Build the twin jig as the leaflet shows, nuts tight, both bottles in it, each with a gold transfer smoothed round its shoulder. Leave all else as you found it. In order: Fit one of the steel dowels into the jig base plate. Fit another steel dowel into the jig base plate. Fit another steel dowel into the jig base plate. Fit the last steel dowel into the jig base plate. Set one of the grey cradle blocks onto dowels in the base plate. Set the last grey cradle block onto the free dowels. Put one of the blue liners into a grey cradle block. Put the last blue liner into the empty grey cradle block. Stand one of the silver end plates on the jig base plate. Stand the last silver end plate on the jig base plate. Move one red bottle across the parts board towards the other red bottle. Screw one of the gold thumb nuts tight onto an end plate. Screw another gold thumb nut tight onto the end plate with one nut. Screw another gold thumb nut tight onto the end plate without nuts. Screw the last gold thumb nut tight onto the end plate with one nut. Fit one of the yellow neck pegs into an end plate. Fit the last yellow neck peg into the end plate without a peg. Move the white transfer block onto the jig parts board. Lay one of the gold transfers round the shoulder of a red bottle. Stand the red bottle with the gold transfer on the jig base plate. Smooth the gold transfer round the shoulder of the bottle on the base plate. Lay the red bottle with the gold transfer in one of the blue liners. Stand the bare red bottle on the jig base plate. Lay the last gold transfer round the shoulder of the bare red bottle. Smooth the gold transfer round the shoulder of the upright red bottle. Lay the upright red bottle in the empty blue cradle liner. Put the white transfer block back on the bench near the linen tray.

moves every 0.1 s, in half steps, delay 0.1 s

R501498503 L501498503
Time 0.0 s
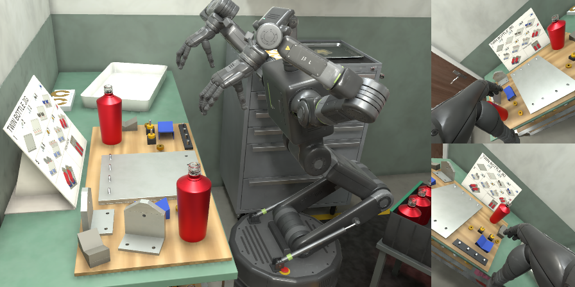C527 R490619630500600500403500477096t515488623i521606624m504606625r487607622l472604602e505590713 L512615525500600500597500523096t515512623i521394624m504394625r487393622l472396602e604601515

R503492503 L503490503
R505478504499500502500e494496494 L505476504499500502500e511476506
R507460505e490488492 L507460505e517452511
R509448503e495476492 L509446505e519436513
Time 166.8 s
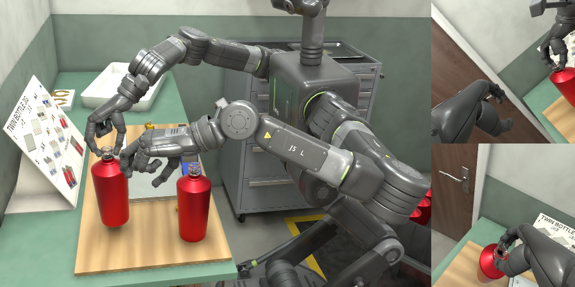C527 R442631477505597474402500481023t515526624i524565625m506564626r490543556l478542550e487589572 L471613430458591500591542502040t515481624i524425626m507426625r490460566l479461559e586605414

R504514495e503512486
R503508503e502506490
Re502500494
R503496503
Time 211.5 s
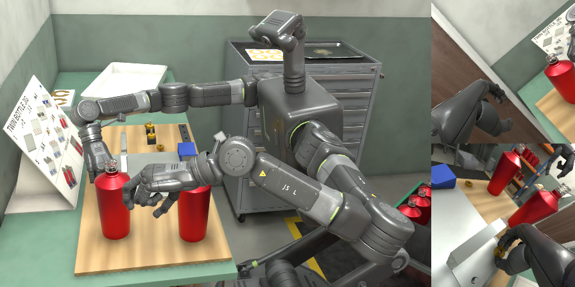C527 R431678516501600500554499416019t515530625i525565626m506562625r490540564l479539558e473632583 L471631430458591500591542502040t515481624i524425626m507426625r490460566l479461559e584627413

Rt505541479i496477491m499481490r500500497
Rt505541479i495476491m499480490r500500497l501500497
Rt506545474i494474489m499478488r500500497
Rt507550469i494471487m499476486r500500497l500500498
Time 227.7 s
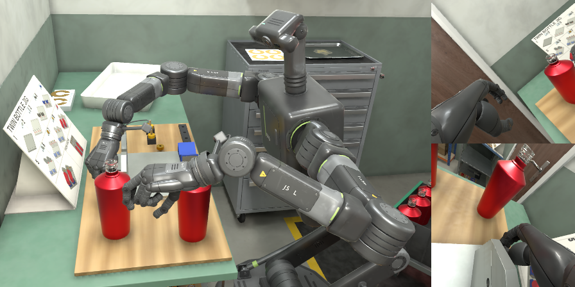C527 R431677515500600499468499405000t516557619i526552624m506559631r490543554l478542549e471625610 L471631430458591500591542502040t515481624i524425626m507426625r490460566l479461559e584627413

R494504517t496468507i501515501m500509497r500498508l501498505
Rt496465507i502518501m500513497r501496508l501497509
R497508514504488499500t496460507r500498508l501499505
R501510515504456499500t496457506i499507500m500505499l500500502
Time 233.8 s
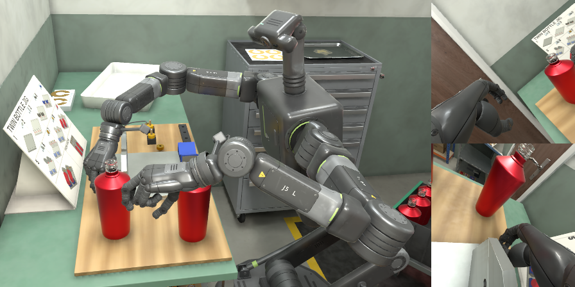C527 R430678515499600499467499406000t517555616i526568624m506569625r490540563l478540556e471624609 L471632429458591500591542502040t515481624i524425626m507426625r490460566l479461559e584627413

Rt497447508
Rt498447508i499500501m500499500r500500502l501500502
Rt497451505r500500502
R499516519503486499500t497456503l500500502
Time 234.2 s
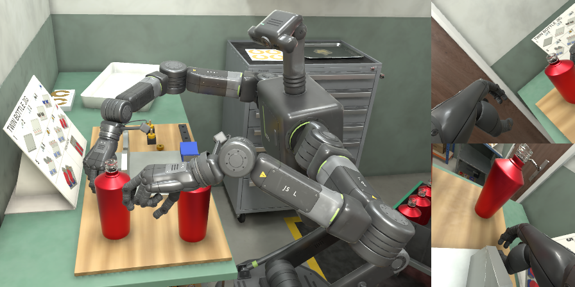C527 R430675516499600499467498406023t519532622i525570625m506570625r490540565l479539558e471623611 L472631430457590500590543502040t515481624i524425626m507426625r490460566l479461559e584627413

R499524508503466497500t497470500l500500501
R499506497500456500500t499508501
R503494497499452502500t500523501i499500500
R506494502499452502500t500524500
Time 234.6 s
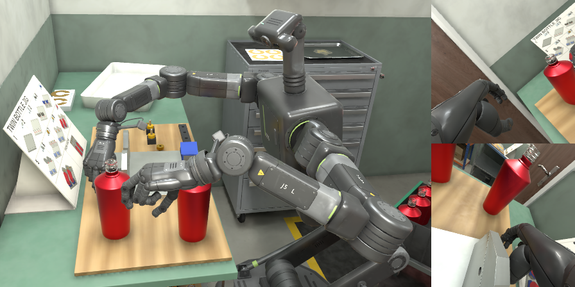C527 R429678518500600500490500401050t515505625i525570625m506570625r490540566l478539559e471630607 L470632430458591500591542502040t515481624i524425626m507426625r490460566l479461559e584627413

R505496504500452500500
R512498515500466500500t500508499e499504485
R522496527500484500500t500508499e500496523
R497496525t501508499e500496513
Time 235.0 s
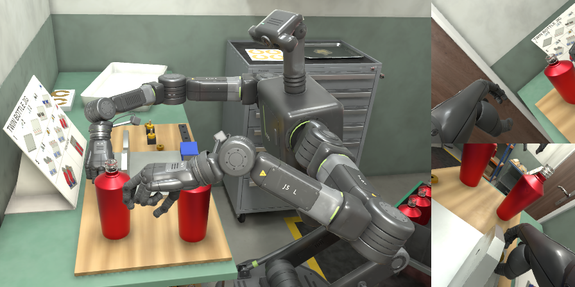C527 R431678519500600500518500402033t514522624i524570625m506570625r490540566l479539559e471631605 L471631430458591500591542502040t515481624i524425626m507426625r490460566l479461559e584627413

R454496504t500503500e502500454
R436498483t500499500e504500412
R465500462i500498500e508498414
R506498455
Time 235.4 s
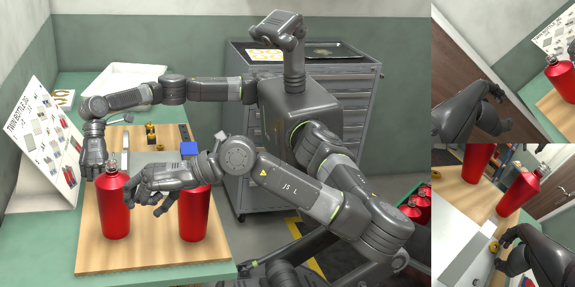C527 R423678518500600500519500402029t515526624i524570625m506570625r490540566l479539559e472631592 L471631430458591500591542502040t515481624i524425626m507426625r490460566l479461559e584627413

R544496478
R570496506
R560498533
R533500548t510499502
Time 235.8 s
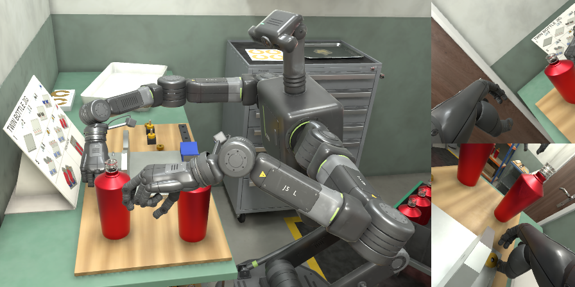C527 R431678515498600500519500402029t501525622i524569626m506570625r490540566l479539559e471631602 L471631430458591500591542502040t515481624i524425626m507426625r490460566l479461559e584627413

R498498542t520501503
R452496515t512505501e500496464
R428498489t501502500
R453500466t497501499
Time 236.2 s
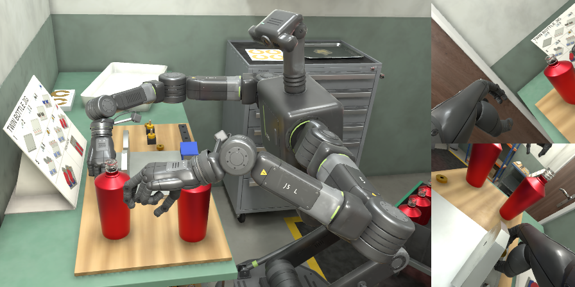C527 R427678520500600500519500402031t519524625i524571626m506570625r490540566l479539559e471631597 L472631430458591500590542502040t515481624i524425626m507426625r490460566l479461559e585627413

R497500454
R539496474
R567494503
R565496526e495496579
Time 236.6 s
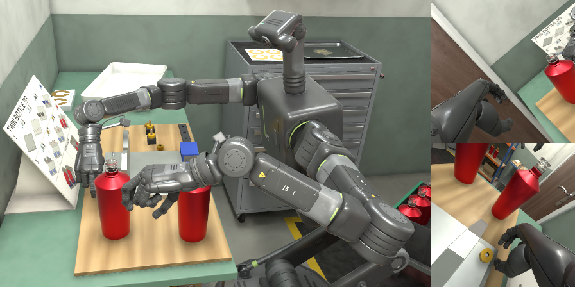C527 R428678513499600500519501402030t513525624i524569626m506570625r490540566l479539559e471631597 L471631430458591500591542502040t515481624i524425626m507426625r490460566l479461559e584627413

R540500542t508499501e499496566
R507498545t518501502
R461496520t515506501
R427498495t503502500
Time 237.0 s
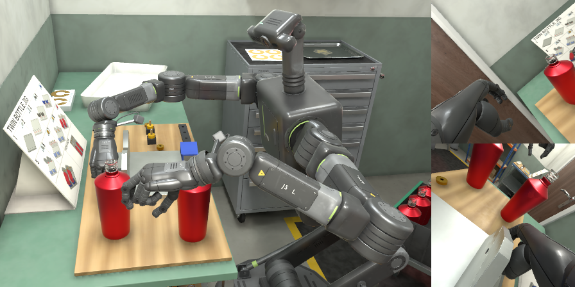C527 R432678521499600500519500402032t516523625i524569626m506570625r490540566l479539559e471631604 L471631430458591500591542502040t515481624i524425626m507426625r490460566l479461559e585627413

R447502470t498501500
R489500455
R531496469t498500500
R561494497e493494555
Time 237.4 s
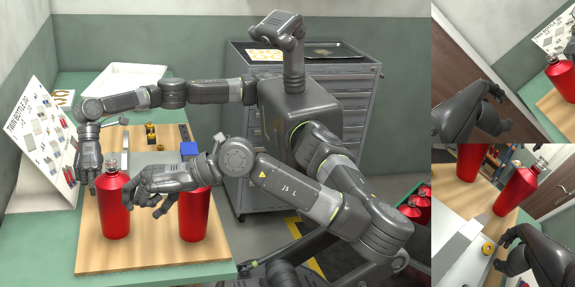C527 R424678514500600500519500402030t516525625i524569626m506570625r490540566l479539559e472632592 L471632430458591500591542502040t515481624i524425626m507426625r490460566l479461559e584627413

R566496518499498502500
R530498522501488498500t505499500
R497498520501480496500t516498502
R493498514499476497500t521497502
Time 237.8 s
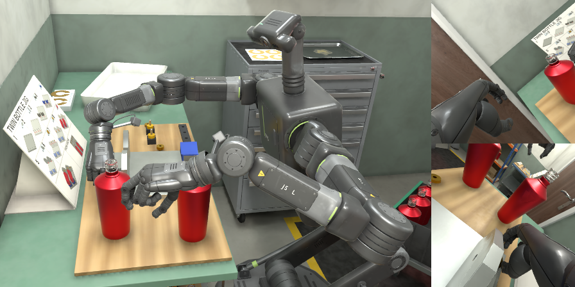C527 R431678516499600500525501403027t501528622i524569626m506570625r490540566l479539559e471631598 L471631430458591500591542502040t515481624i524425626m507426625r490460566l479461559e584627413

R499498508498474499500t519497501
R503500503500474500500t514500500
R504500499500474500500t508503500
R503500499500474500500t503504500
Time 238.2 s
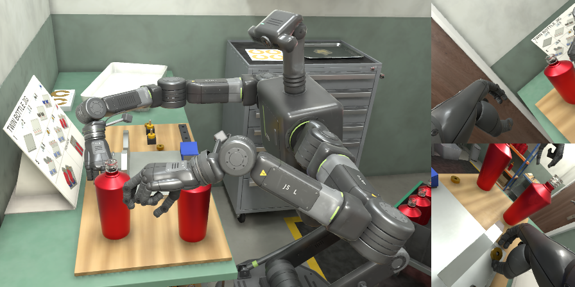C527 R430678518499600500542500409035t522520625i524569626m506570625r490540566l479539559e472632591 L471631430458591500591542502040t515481624i524425626m507426625r490460566l479461559e584627413

R503498499500476500500t500505499
R504498501500484500500t498506499
Rt496506499
Rt495506499
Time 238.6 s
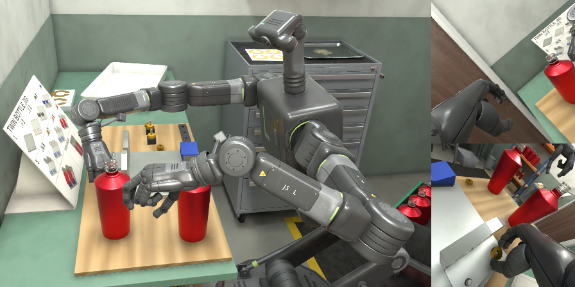C527 R430678518499600500554500416033t522522625i524569626m506570625r490540566l479539559e473632585 L471631430458591500591542502040t515481624i524425626m507426625r490460566l479461559e584627413

R503496499t494506499
R503496499t495506499
Rt496506499
Rt498502500i500495500m500497501
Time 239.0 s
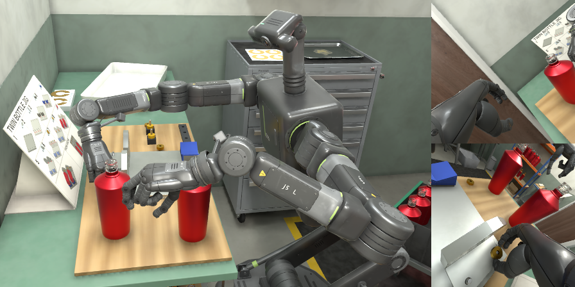C527 R430678518499600500554500416031t515524624i524569626m506570625r490540566l479539559e473631584 L471631430458591500591542502040t515481624i524425626m507426625r490460566l479461559e584627413

Rt500499500i500494500m500496500
Ri500494500m500495500
Ri500493500m500495500
Ri500494500m500495500
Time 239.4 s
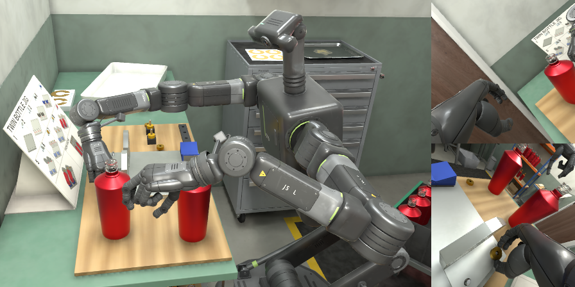C527 R430678517499600500554500416027t514522624i524563626m506565625r490540566l479539559e473631584 L471631430458591500591542502040t515481624i524425626m507426625r490460566l479461559e584627413

Ri500493500m500495500
Ri500497499m500495500
Ri499499499m500495500
Ri499499499m500495500
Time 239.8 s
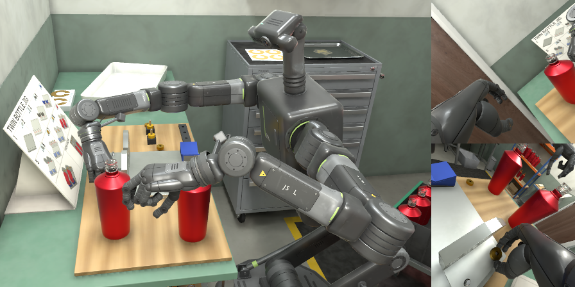C527 R430678517499600500554500416022t514522624i525559626m506559625r490540566l479539559e473631584 L471631430458591500591542502040t515481624i524425626m507426625r490460566l479461559e584627413

Rm500495500
Rm500495500
Rt502514498i499493498m500495498r500500499
Rt503530491i497485494m499489493r500500497l500500498
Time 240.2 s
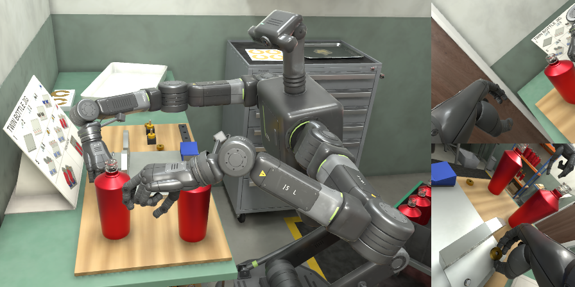C527 R430678517499600500554500416019t514522624i524559626m506553626r490540566l479539559e473631584 L471631430458591500591542502040t515481624i524425626m507426625r490460566l479461559e584627413

Rt504534488i497482493m499488492l501500497
Rt506532488i496479492m499490494r500500497
Rt508534485i495477491m499493497r500500497l501501497
Rt510534482i494477489m499490494r500500497
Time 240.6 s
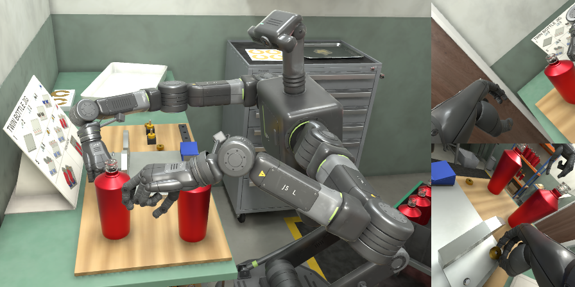C527 R429678517499600499554500416001t510535622i525556626m506544620r490540563l479539557e473631584 L471632430458591500591542502040t515481624i524425626m507426625r490460566l479461559e584627413

Rt511538479i493477488m498487492r500500497l500500498
Rt510537476i495478487m498483488r500500497l500500498
R502498513503506499500t509537475i496478487m498481487l500501498
R501498515503530499500t509538473i493475486m497476485r500501498l500501498
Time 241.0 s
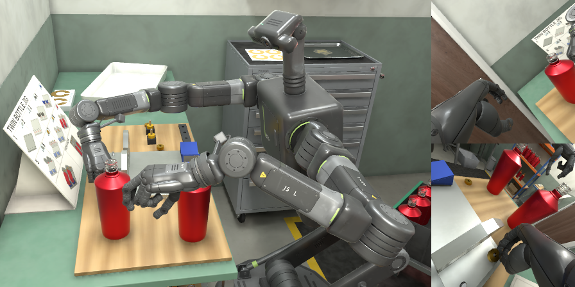C527 R430678515499600499554500416000t514545619i523550623m506548622r490540559l479540553e473631584 L471631430458591500591542502040t515481624i524425626m507426625r490460566l479461559e584627413

R503498516500554500500t508535475r500501498l500501498e484500590
R505498517500568500500t508535475i493476487e488492598
R506498517501578498500t508536474i492475486m497475483r500501499l500501499e493484589
R508498518501582498500e497474573
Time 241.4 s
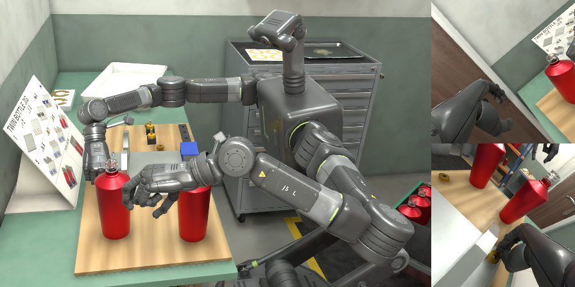C527 R429678515499600500517500402000t514546619i523547624m506547623r490541557l478541551e471630602 L471631430458591500591542502040t515481624i524425626m507426625r490460566l479461559e584627413

R511498517501584498500t508536473r499501499e503458556
R514498516501562498500t508536473r499501499e504462531
R516498514501528498500
R515496512501508498500t507533475i491476485
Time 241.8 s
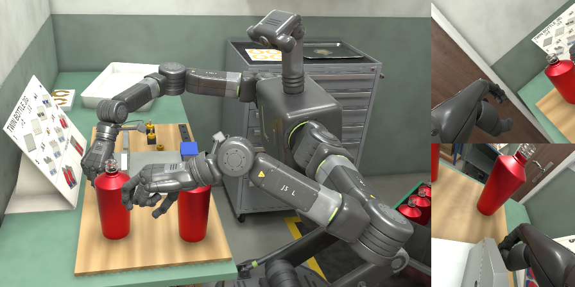C527 R429678516499600500468499405000t516552617i523547624m505544623r490542556l478542551e471623610 L471631430458591500591542502040t515481624i524425626m507426625r490460566l479461559e584627413

R507500509i490475484r500501500
Rm497477482
hold
hold
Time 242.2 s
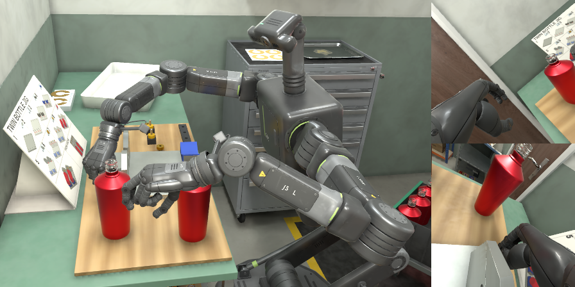C527 R429677516499600499467499406000t516554617i524547624m505544624r490543556l478542551e471623610 L471631430458591500591542502040t515481624i524425626m507426625r490460566l479461559e584627413

R503496503500500500500i489475485
hold
Rt506530475i490476485m496478483
Rt505530475i490476485m496479484
Rt505530476i491477485
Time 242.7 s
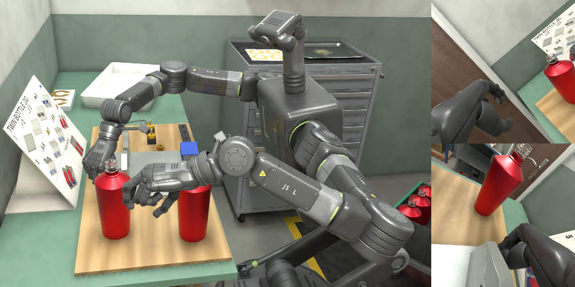C527 R429677516499600499467499406000t516553617i524546624m506543623r490543556l478542551e471624610 L471631430458591500591542502040t515481624i524425626m507426625r490460566l479461559e584627413

Rt504529477i492477486m495480485r500500499
R507498505t502523482i494481489m496483489r500501498l500501498
R512500507503500499500t501517487i496484492m496486492
R516500508t499511492i498487494m496490495r500501498
Rt498504496i500491496m497492497r500501498l500501498
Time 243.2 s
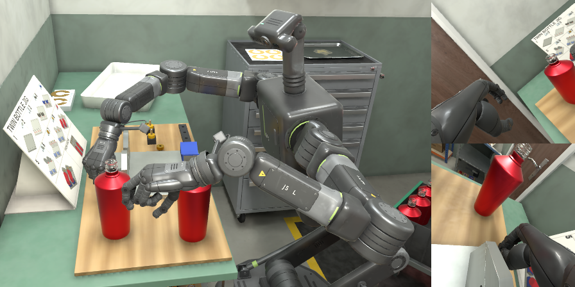C527 R429677516498600499467499406000t516552617i522548625m506544624r490544554l478543549e471623610 L471631430458591500591542502040t515481624i524425626m507426625r490460566l479461559e584627413

R514502507501498496500t497497499i503495498m496497501
Rt495489502i504500500m496502504r499501498
Rt493487502i502503501m496502503r499500501l501499502
Rt496487503i503504501m500500501r500500502l500499501
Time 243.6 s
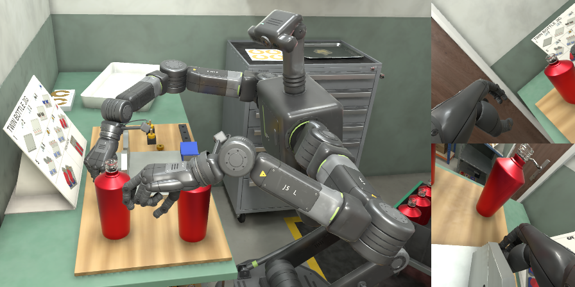C527 R431677516500600499468499405000t513548616i526547624m501548629r490544553l477543548e471623610 L472631430458591500591542502040t515481624i524425626m507426625r490460566l479461559e584627413

R502504505t497485504i504508503m501505501r500499503l501498504
Rt498479505i502516503m502515499r500498506l501497507
Rt499476506i500523504m501520499r500497507l501498507
R504506508502492501500t501474507i498518502m500519499r500498508l501499504
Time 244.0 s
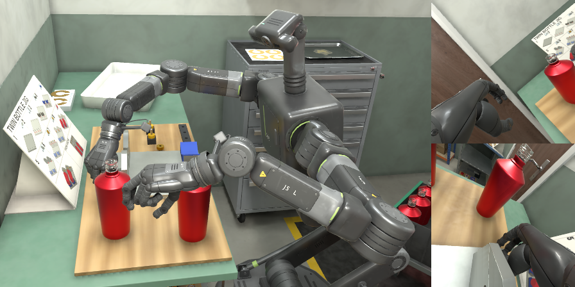C527 R431676516500600499468499405005t513543616i529564628m503562629r490541560l478540555e471623610 L471631430458591500591542502040t515481624i524425626m507426625r490460566l479461559e584627413

R503508510503464499500t502472508i498508499m501509498l500500502
R503512510503436499500t502472507i497501498m502503498r500500504l500500502
R502514507503420499500t502475506i498499498m502500498
R501516509502418501500t501479505i498500499m502500499l500500502
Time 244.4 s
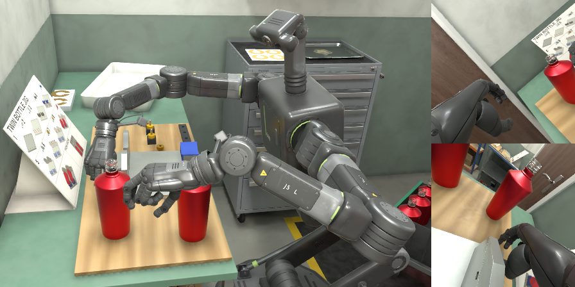C527 R431675516500600500506500400026t518530622i526571627m505571627r490540566l478540558e471629603 L471631430458591500591542502040t515481624i524425626m507426625r490460566l479461559e584627413

R498518510500422500500t500481504i499500499l501500501
R498520512500426500500t498482503
R498520512502450501500t495481503l501499501
R496520511502476501500t493480503i499499499m500500499
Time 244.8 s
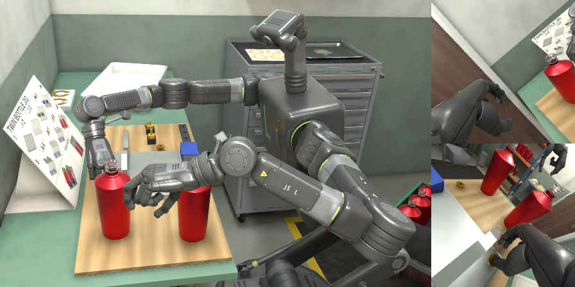C527 R432675516500600500552500414026t523530623i525571626m506570626r490540566l479540559e473631585 L472631430458591500591542502040t515481624i524425626m507426625r490460566l479461559e584627413

Rt491479503
Rt489478503
Rt488477502
Rt491488502i500496500m500496500
